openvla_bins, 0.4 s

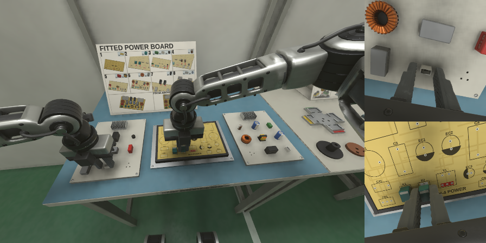R 3 88 449, 0 70 71, 99 -7 7, 14. L -249 137 423, 0 70 72, 100 -7 7, 26. Base. Head -2 46. Camera 430, 0 -70 -72

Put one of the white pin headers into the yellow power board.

128 132 133 128 128 128 0 128 131 130 128 128 128 1 128 128 128 128 128
